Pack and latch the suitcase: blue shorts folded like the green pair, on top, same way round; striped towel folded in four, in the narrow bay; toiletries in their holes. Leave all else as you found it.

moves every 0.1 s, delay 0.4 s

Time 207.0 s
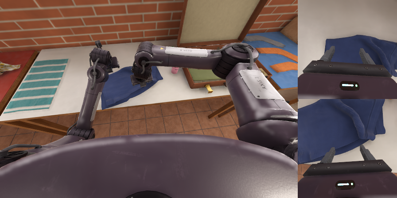C561 R486629351488591540596499529081e564552315 L443617375484584552596501529080e434613271

R480512498498499500500 L510525513489500497500
R501499499500500500500 L501499498500500500500
L497487493
hold
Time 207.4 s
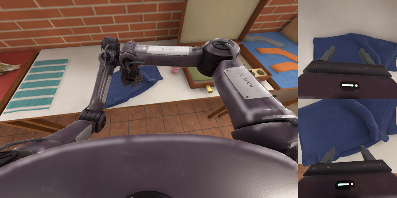C562 R475631350490593536596499529081e553553314 L451625385489593535596500530080e443606283

hold
hold
hold
L501498499
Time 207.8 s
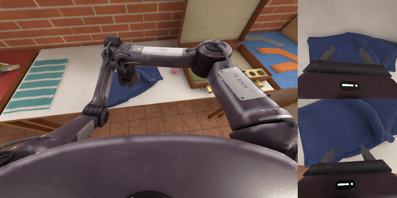C562 R473632350490593535596499529081e551553314 L453627387491595529596500529080e445604285

L502495501502500501500
L505491505503500502500
L508486510505500503500
L511482513507500503500
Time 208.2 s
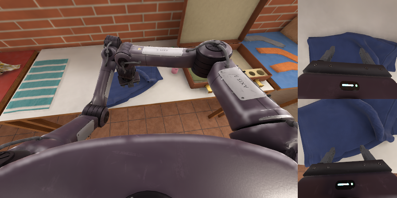C562 R472633350490593535596500529081e551553314 L453628387491595529596500529080e445603285

L501499499500500500500
hold
hold
hold
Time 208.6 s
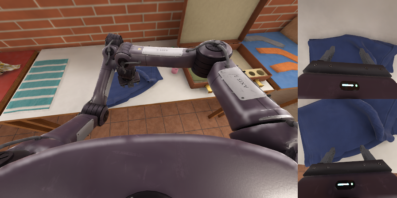C562 R472632350490593535596500529081e551553314 L455624390488593534596501529080e444602287

hold
L500499499
L496499498503500501500
L492499498506500502500
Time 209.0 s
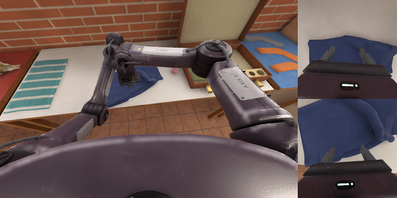C562 R472633350490593535596500529081e551553314 L455624390489593534596501529080e445602287

L487500497509500502500
L484499496511500503500
L482500496512500504500
L482499497512500503500
L482499497512501503500
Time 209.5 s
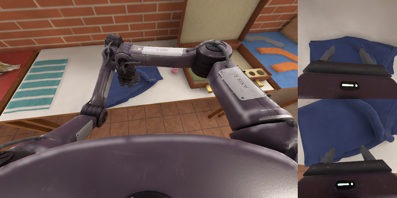C562 R472633350490593535596500529081e551553314 L452624390487591539596501529080e441605283

L482499497512500503500
L485499496511500503500
L487498496509500503500
L490499497507500502500
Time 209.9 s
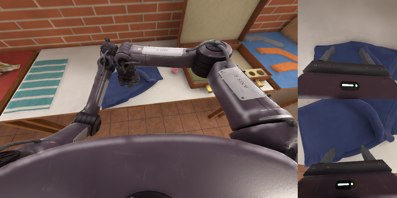C562 R472632350490593535596500529081e551553314 L445624389483583553596501529080e435609277

L494499498505500502500
L498499499
hold
L501499499
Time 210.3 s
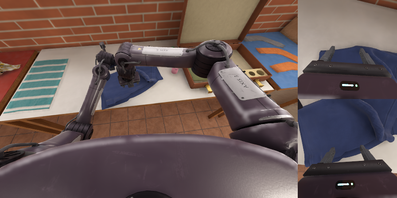C561 R473633350490593535596500529081e551553314 L438624388480572566596500529080e425612267

hold
Le497498502
Le490494503
Le484491505
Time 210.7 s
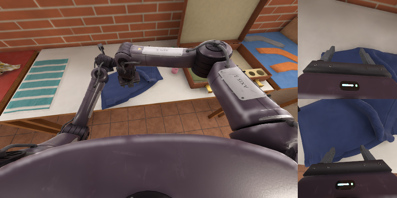C562 R473633350490593535596500529081e551553314 L436624388479570569596501529080e424612266

Le483489506
Le483488508
Le483486509
Le484485510
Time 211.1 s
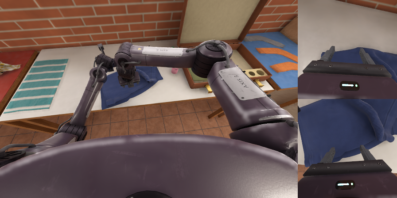C561 R472633350490593535596500529081e551553314 L436624388479569569596501529080e421611267

Le484483511
Le484481512
Le484479512
Le485477513
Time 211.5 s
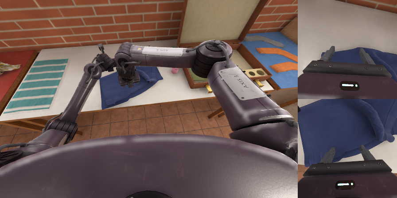C562 R473633350490593535596499529081e551553314 L436624387478569569596501529080e413606269

Le485475513
Le486474514
L502499499e483465517
L499498500500500500500e487466515
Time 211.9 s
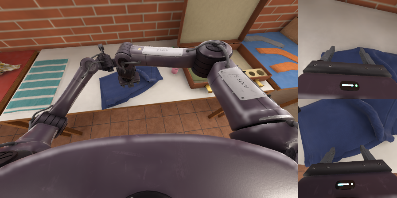C562 R473633350490593535596500529081e551553314 L436624387479569569596501529080e404595275

Le491470513
Le493470513
Le495470513
L501498499e497470512
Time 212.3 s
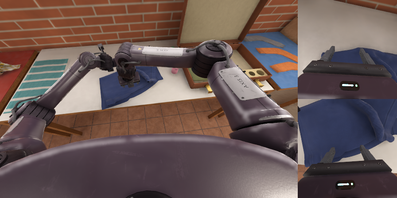C562 R473633350490593535596500529081e551553314 L436624387479569569596501529080e399586279

Le500470512
Le500471511
L501499498e502473510
Le502482507
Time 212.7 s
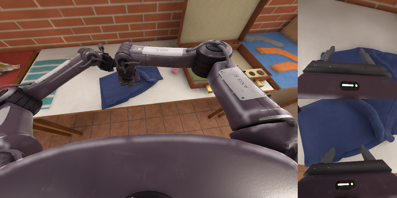C562 R473633350490593535596500529081e551553314 L436624388479569569596500529080e395570285

hold
hold
hold
R501499498
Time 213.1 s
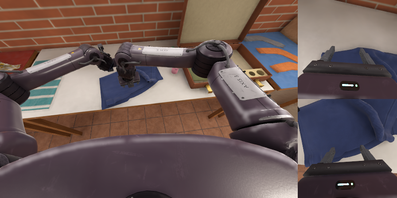C562 R473633350490593535596499529081e551553314 L436624387479569569596500529080e395560288

R502499497 L502499497 B501501500
R503499495 L502499495 B503501500
R503499494 L503499494 B506502500
R504500493 L504499492 B508503500
R505500491 L505500491 B509504500
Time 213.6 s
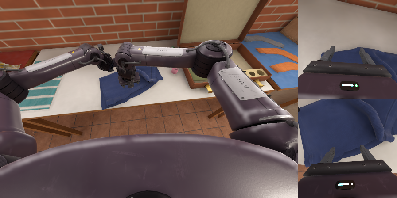C562 R473633350490593535596499529081e551553314 L436624387479569569596500529080e395558288

R506500489 L505500489 B510504500
R506499487 L505498487 B512504500
R507499486 L506498486 B513505500
R507499486 L507499486 B514506500
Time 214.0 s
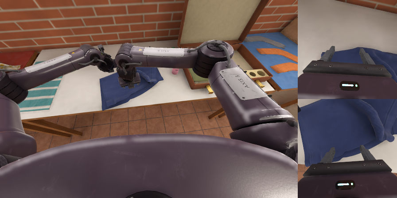C561 R474633348490593535596500529081e552554315 L437624385479569569596500529080e394559288

R507499485 L507499485 B514506500
R507499485 L507499485 B514506501
R507499485 L508499485 B514505501
R507499485 L507499485 B515505500
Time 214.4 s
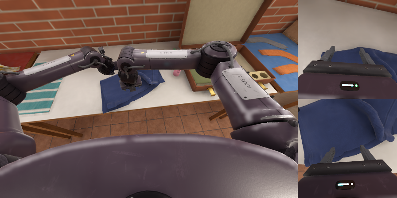C561 R476633343490593535596500529081e555554315 L439624380479569569596500529080e393559287

R507500486 L507499486 B514505500
R507500487 L507499487 B513505500
R506499487 L505499487 B512505500
R505499488 L505498488e501498502 B510505500
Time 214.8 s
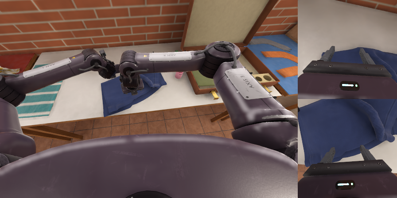C561 R479632337490593535596500529081e558554315 L442624374479569569596500529080e393560286

R505499490 L505499490 B509504500
R504499492 L504499492 B507503500
R503499494 L504499494 B505502500
R503500496 L503499496 B503501500
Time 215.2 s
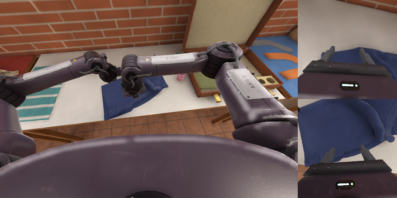C562 R481632330490593535596500529081e559555315 L445624368479569569596500529080e392560286

hold
R501499498 L501499498
hold
hold
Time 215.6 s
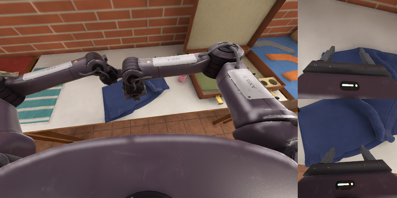C562 R483632328490593535596500529081e560555315 L446624365479569569596500529080e393560285

hold
L503500500497500499500
R501501499e498494500 L505500501494500498500
R500502500e498491501 L508501502490500497500
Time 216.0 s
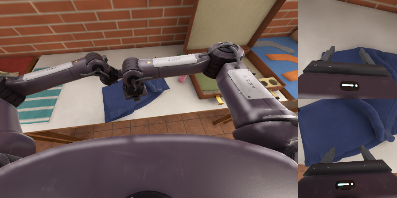C561 R483632328490593535596500529081e560555315 L446624365479569569596500529080e392560286

R499502500e498492501 L509503502487500496500
R499504500e498495501 L512504503485500496500
R498505500e497495500 L513505502485500496500e520494518
R498506499e496496500 L515505502486500496500e520490518
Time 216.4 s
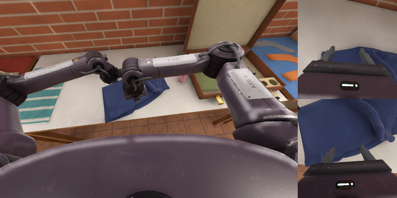C561 R483633328490593535596499529081e560553315 L447625365481574564596500529080e395560288

R497505499e496496500 L516506502486499496500e523488519
R495506499499500500500e494496500 L520509503486499496500e527488520
R494508499e492497500 L523513504487500496500e531488520
R494510499499500500500e491499500 L521518503487500496500e533492518
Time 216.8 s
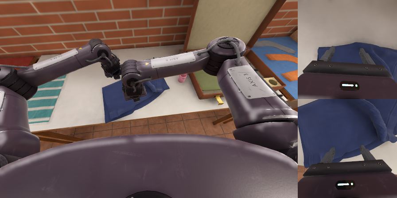C561 R482635328490593535596500529081e558551315 L451627367485586549596500529080e400558293

R495511499499500500500e492499500 L517520502488500496500e531497515
R496512500498500500500 L511521500493500497500
R498514500497500499500 L505522499497500499500
R499514500 L502522498
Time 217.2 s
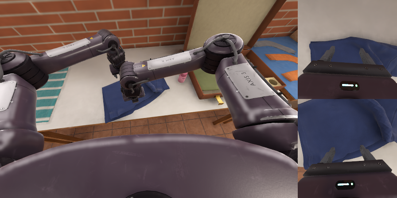C562 R479638328490594534596500529081e555549315 L459631369491595529596500529080e411553301

R499512500498500500500 L502520499
R500510500 L502516498
R501507500499500500500 L501511498500500500500
R501503500 L501505499
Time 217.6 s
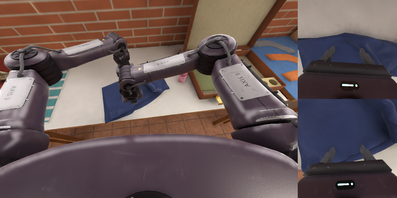C562 R477644328491595531596500529081e551550314 L464641369495598517596500529080e420554305

L500501499
hold
hold
hold
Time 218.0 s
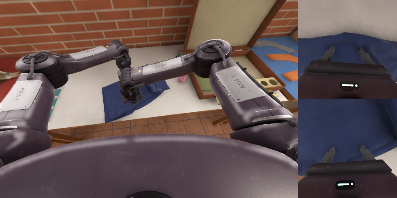C562 R477649329491595528596500529081e551553314 L465649369495598517596500529080e422558305

R501500499 L501501499
R501501499 L501502498
L501503498
R500500499 L500503499
R500501499 L501503499
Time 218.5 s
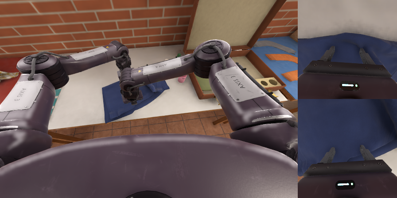C562 R477649329491596528596500529081e551553314 L465649369495598517596500529080e422558305

L501503499
R501501499 L501503498
R501501499500500500493 L501503498500500500491
hold
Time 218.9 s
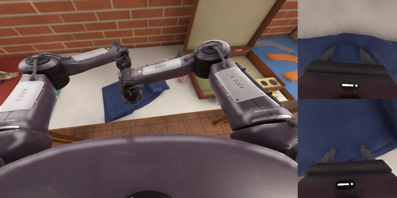C562 R477650329491595528596500529081e551554314 L465651369495598517596500529080e422559305

hold
hold
hold
hold
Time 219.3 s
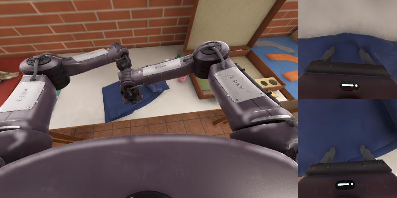C561 R477650329491595528596500529081e550554314 L465652369495598517596500529080e422559305

R501500499500500500494 L500503498500500500495
hold
R501501500500500500494 L500503498499500500492
hold
